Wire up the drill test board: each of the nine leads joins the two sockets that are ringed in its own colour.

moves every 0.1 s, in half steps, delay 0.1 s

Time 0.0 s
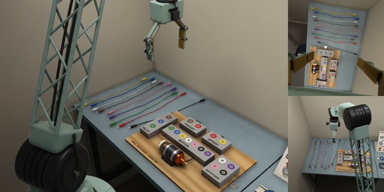C533 R521641548500600500578500563176e474499456

hold
R500504500
R500514500e500514500
R500528500e500530500
R500542500e500542500
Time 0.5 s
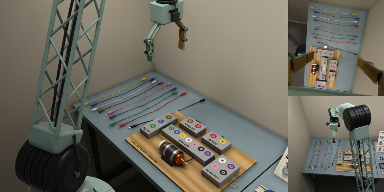C533 R521643548500600500578500563176e474500456

R500550500e500544502
R500554500e503546504
R500548500e500544502
R500542500e500542498
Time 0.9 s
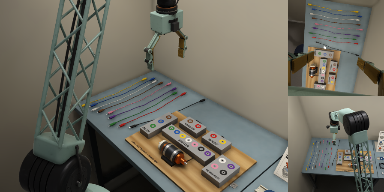C533 R521654548500600500578500563176e474509456

R500538500e500542498
R500544500e500544500
R500544500e500544500
R500544500e500544500
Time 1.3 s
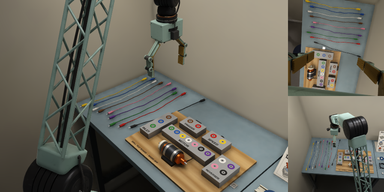C533 R521663548500600500578500563176e474518456

R500542500e500542500
R500540500e500542500
R500540500e500542498
R500536500e499542496
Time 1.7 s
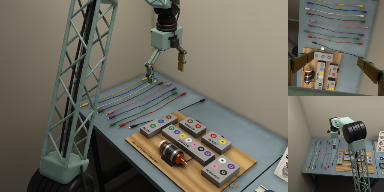C533 R521671548500600500578500563176e474527456

R500526500e497536496
R500512500
R500502500
hold
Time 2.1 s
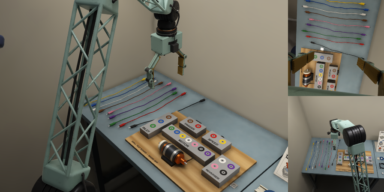C533 R521676548500600500578500563176e474534455

hold
hold
R476512502497508505460
R450522506493520507460
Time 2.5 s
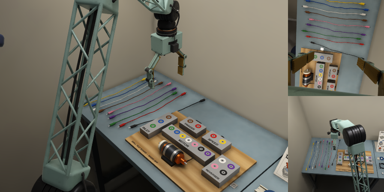C533 R520676548500600500578500562176e474534456

R429532509486540512460
R421532510482554515460
R421534510478564518460
R424530508474568516460
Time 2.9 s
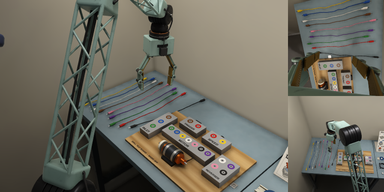C533 R506682550490599491593512535135e473537462

R431528509472570517460
R434528508470570515460
R434528508468568513460
R433530509463566512460
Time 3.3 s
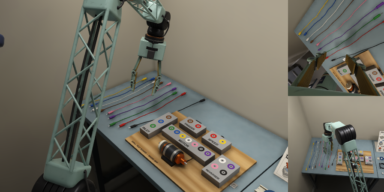C533 R491688551474595481596522481080e474545473

R433534509461564512460
R433540509457562511465
R429546509455556509500
R429552511457546507500
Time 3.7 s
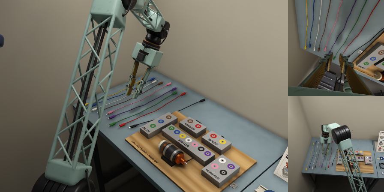C533 R477695553458586470575514436024e477555485

R442550507466532505500
R460540504478520503500
R480522501490510504500
R494508501
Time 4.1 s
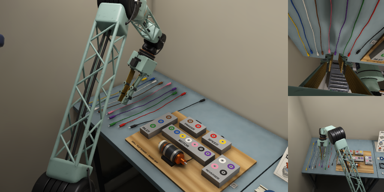C533 R466704555450577461560499420024e477567498

hold
hold
hold
R479510485494500511500
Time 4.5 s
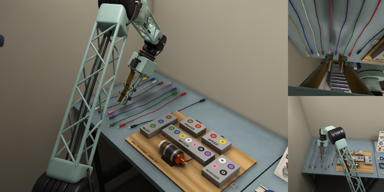C533 R466705555448577462560500420024e478568499

R459522470485498521500
R450544463479500532500
R450556463475502534500
R468556475480502525500
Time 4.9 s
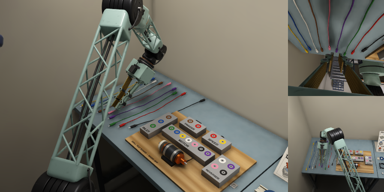C533 R458710549438564454560501420024e480575504

R479544485488500514500
R493520493
R498510498
hold
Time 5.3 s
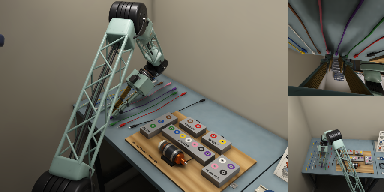C533 R454718546432554450560500420024e483587512

hold
hold
R500504500
R500510500
R500512500
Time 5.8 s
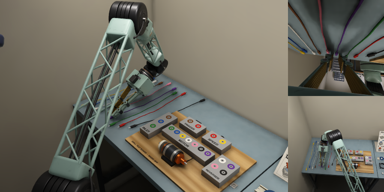C533 R454718546432554450560500420024e483587512

R500512500
R500500500
hold
hold
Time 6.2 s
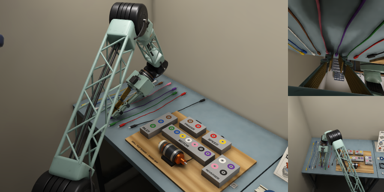C533 R454719546432554450560500420024e484588512

hold
hold
hold
R500500500500500500476
hold
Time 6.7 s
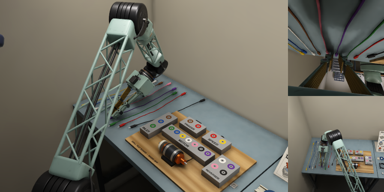C533 R454719546432554450560500420024e483587512

hold
hold
hold
hold
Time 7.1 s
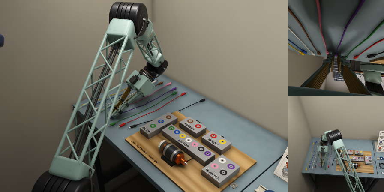C533 R454719546432554450560500420011e483587512

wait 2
R502488502
R509472507
R527450518503500493500
R548432533508498489500
R573418549517498479500
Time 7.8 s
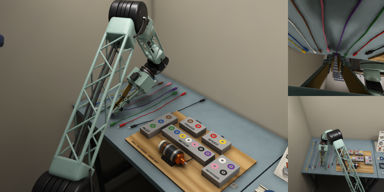C533 R457714548433556451560500420011e483584510

R595412564524498470500
R611410576528498461500
R619408587535498454500
R619408589540498447500
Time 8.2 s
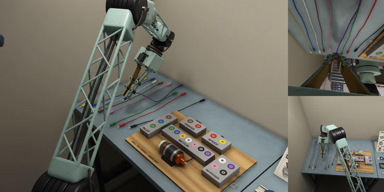C533 R475696560446574460560500420011e483572500

R615408589546498442500
R613410590547498438500
R609408590549498438500
R603402589549498438500
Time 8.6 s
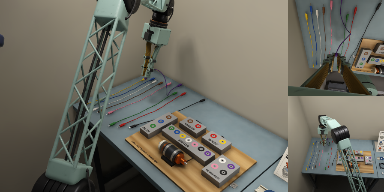C533 R500677578478596483561500421011e477557488

R596392582547498440500
R580384570544498445500
R566384557539498451500
R543398540532500461500
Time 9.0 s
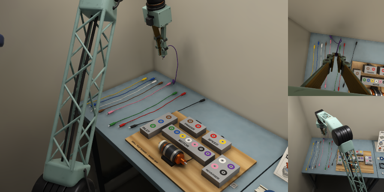C533 R520655595516598513562500422011e469544475

R526418526525500468500
R512446512517500477500
R503470504510500486500
R498490502
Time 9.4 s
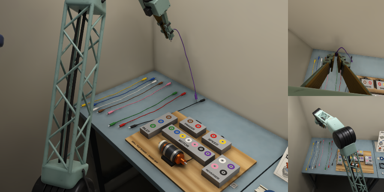C533 R527637601537588529562500422011e462537466

R498496500502502498500
hold
R500502500500500500500
hold
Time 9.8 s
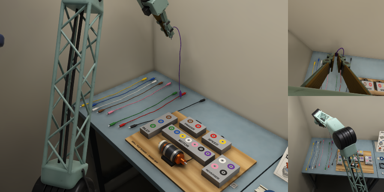C533 R527635601540586531562500421011e460536464

hold
R501488496500502500500
R505472493502506498500
R510448486502508498500
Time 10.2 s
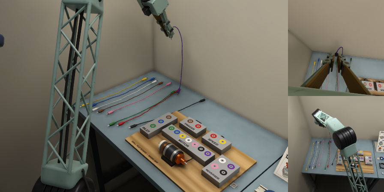C533 R527635601540586531562500421011e460535464

R515432479502510498500
R523442468500512498500
R530468461500514498500
R540492455501516496500
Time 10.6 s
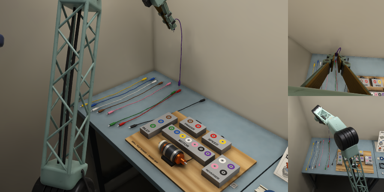C533 R530623596543586529556500417011e460533460

R544498447501516496500
R551498435500518498500
R560502428498520500500
R566502419498524500500
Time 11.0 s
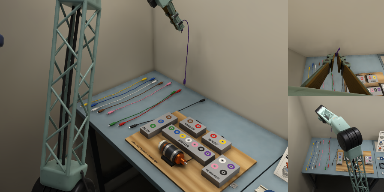C533 R539622585547584525546501411011e461530454

R575500409500526498500
R580508404498526498500
R583516398498526498500
R585526398498526498500
